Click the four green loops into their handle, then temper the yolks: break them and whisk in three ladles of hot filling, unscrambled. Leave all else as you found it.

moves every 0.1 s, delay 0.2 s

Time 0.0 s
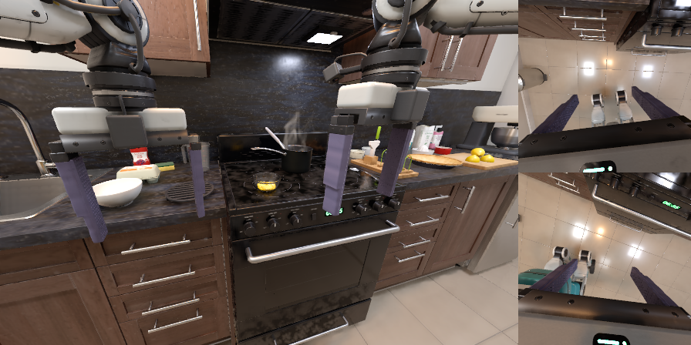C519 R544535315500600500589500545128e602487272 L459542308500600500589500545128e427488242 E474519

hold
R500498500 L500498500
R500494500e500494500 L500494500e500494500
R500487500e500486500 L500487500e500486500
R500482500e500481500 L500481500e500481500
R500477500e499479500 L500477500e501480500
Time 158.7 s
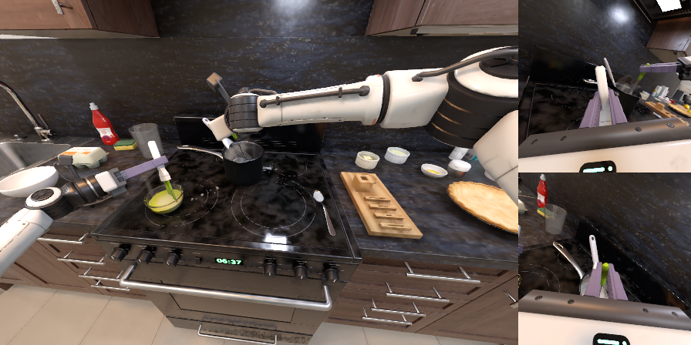C534 R476551388472538588585466542014e563512302 L422572373564501577567452444019e383580247 E494535

R500515500
R500512500
R500509500
R500505500
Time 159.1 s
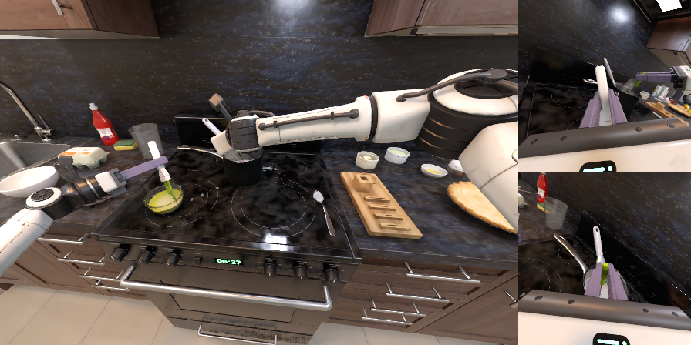C534 R476559388472538588584467542014e563516303 L422572373564501577567452444019e383580247 E494535

hold
R500502500
hold
hold
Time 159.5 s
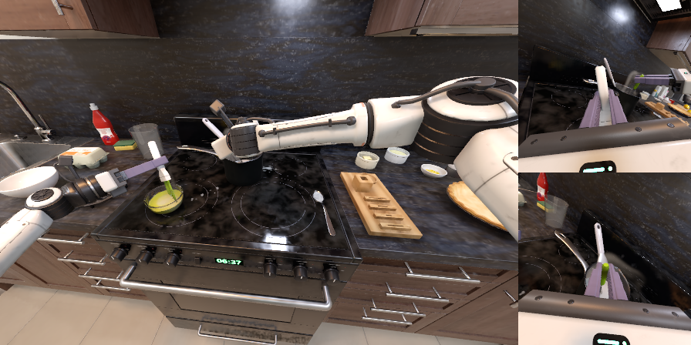C534 R476560388472538588584466542014e563517304 L422572373564501577567452444019e383580247 E494535

hold
hold
hold
hold
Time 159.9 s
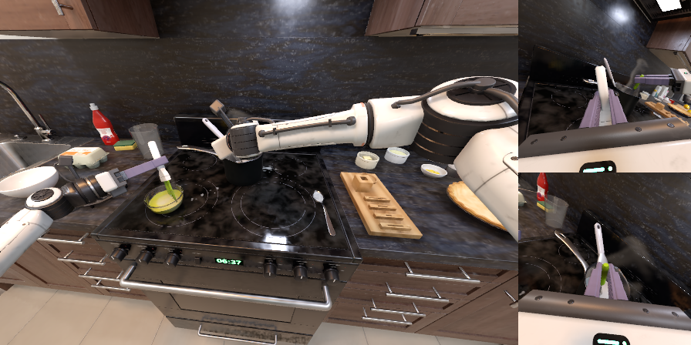C534 R475560388472538588584466542014e563517304 L422572373564501577567452444019e383580247 E494535

hold
hold
hold
R501503500499501500500
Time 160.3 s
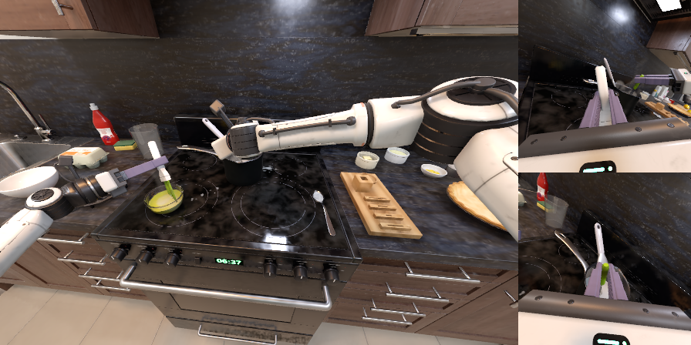C534 R475560388472538588584466542014e563517304 L422572373564501577567452444019e383580247 E494535

R503503502497501502500
R506503505495500505500
R508503506494499506500
R508503506494500506500e510500499
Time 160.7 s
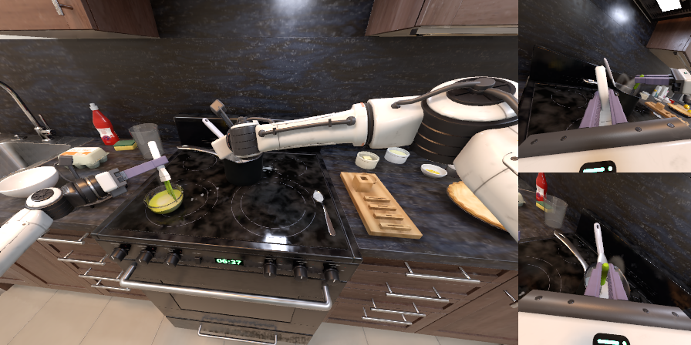C534 R477560389471539588586469542014e565517304 L422572373564501577567452444019e383580247 E494535

R508504506494500506500e509500499
R507504505494500506500
R508505505494500506500
R508505506495500506500
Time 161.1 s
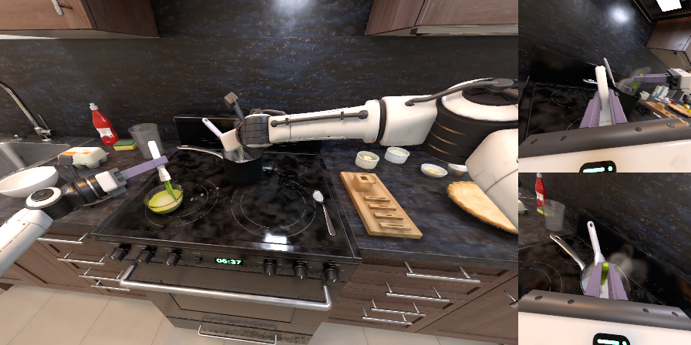C534 R480560392467543584588480544014e569518303 L422572373564501577567452444019e383580247 E494535

R508505506495500506500
R507505506495500506500
R507506506494500506500
R507505506495500505500
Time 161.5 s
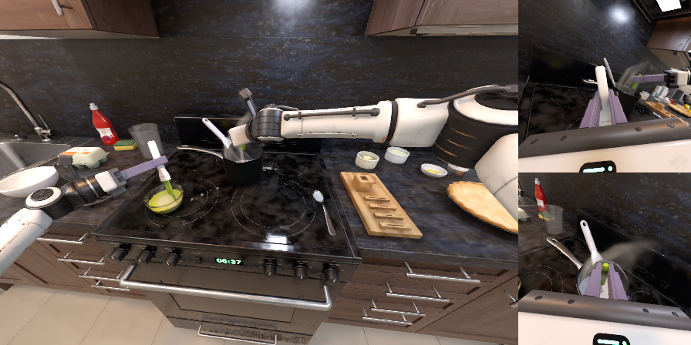C534 R484561395463545581589492545014e574519303 L422572373564501577567452444019e383579247 E494535

R504502503497500503500
R502498501
R500493500
R500488500
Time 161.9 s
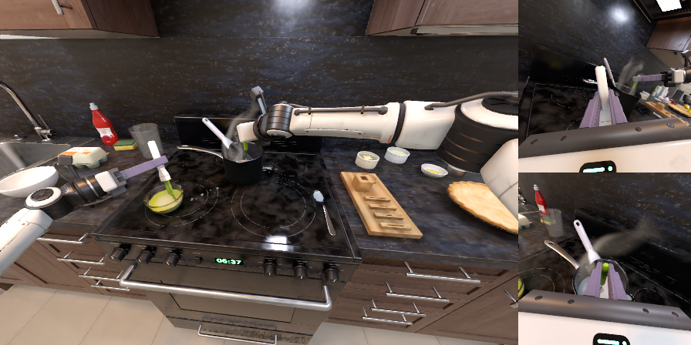C534 R486562396460547579589500545014e576520303 L422572373564501577567452444019e383579247 E494535

R500485500
R500483500e499489497
R500479500e499487496
R500476500e499488496
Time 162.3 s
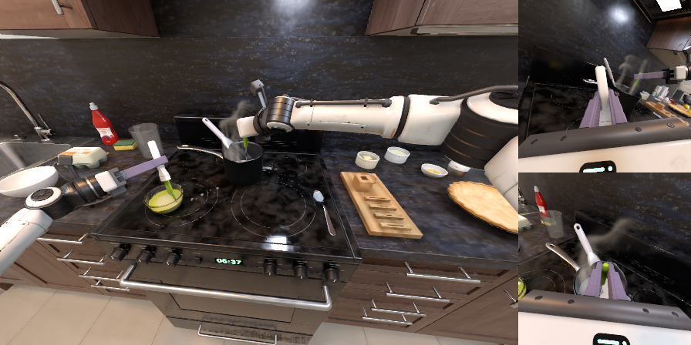C534 R486558396461548578589500545014e575518303 L422572373564501577567452444019e383579247 E494535

R500471502e498488496
R501467503e497487496
R502464503e497487495
R502463503e496488496
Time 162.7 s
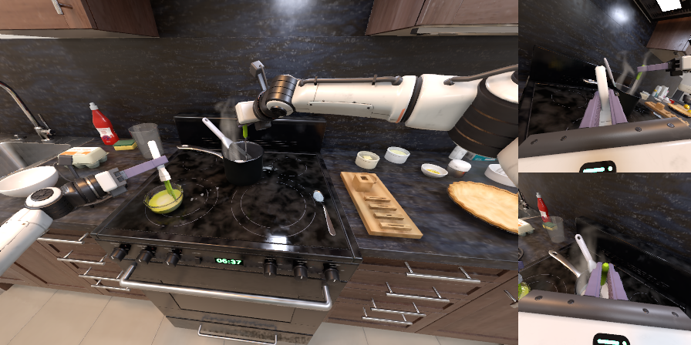C534 R486546397460548578589500545014e574511301 L422572373564501577567452444019e383579247 E494535

R501467502e495489496
R500473501501500501500
R500485501
hold
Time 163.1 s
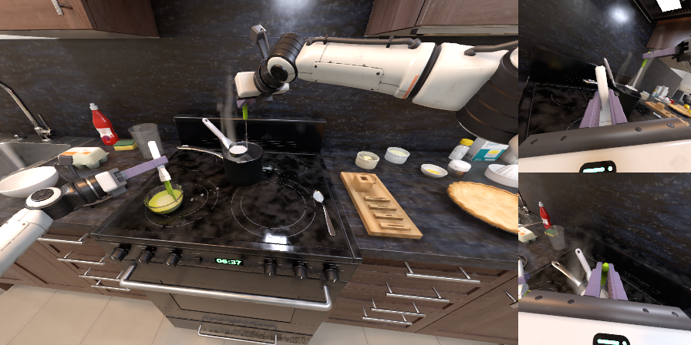C534 R487531398460548578589500545014e572507299 L422572373564501577567452444019e383580247 E494535

R500499500
hold
hold
hold
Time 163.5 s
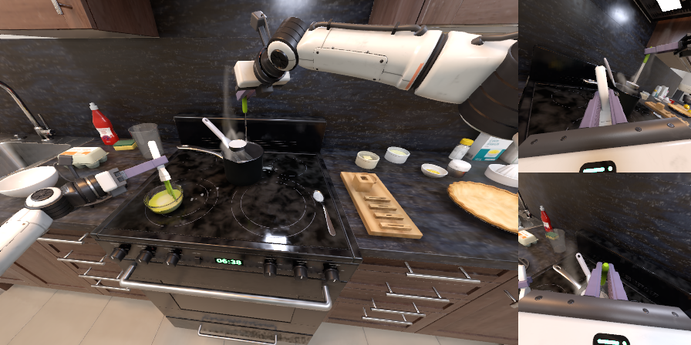C534 R487528398460547579589500545014e572506299 L422572373564501577567452444019e383579247 E494535

hold
hold
hold
hold
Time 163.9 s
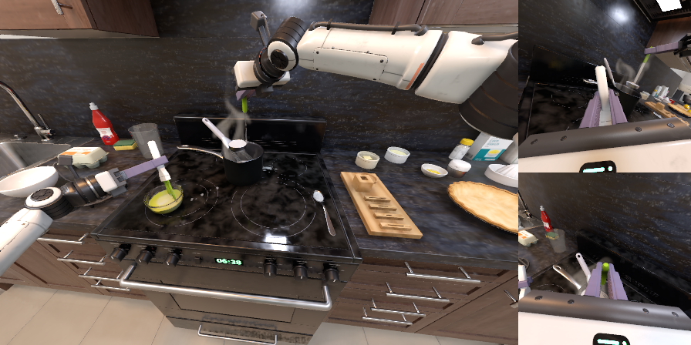C534 R487528398460547579589500545014e572506299 L422572373564501577567452444019e383579247 E494535

hold
hold
hold
hold
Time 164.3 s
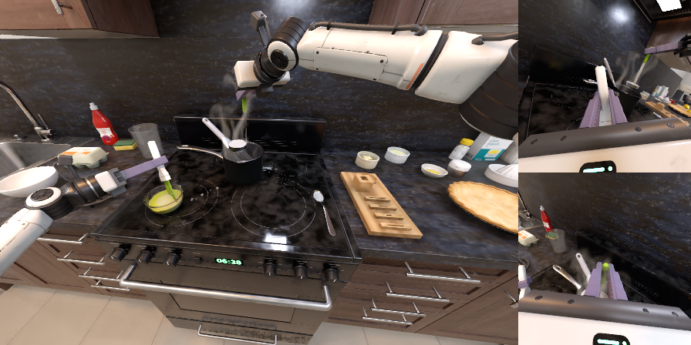C534 R487528398460547579589500545014e572506299 L422572373564501577567452444019e383579247 E494535

hold
hold
hold
hold
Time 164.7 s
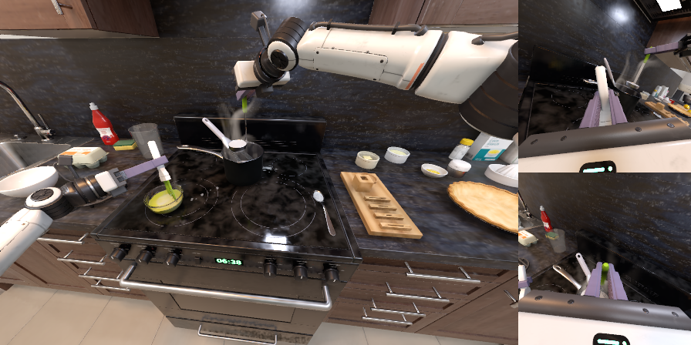C534 R487528398460547579589500545014e572506299 L422572373564501577567452444019e383580247 E494535

hold
hold
hold
hold
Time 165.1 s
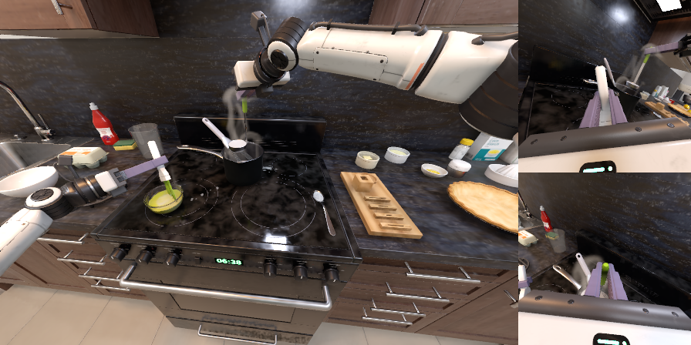C534 R487528398460547579589500545014e572506299 L422572373564501577567452444019e383580247 E494535

hold
R496498497500499500500 L489497488504500505500
R491497494500498500500 L481496479507500508500
R485496489500497500500 L491504488497500495500
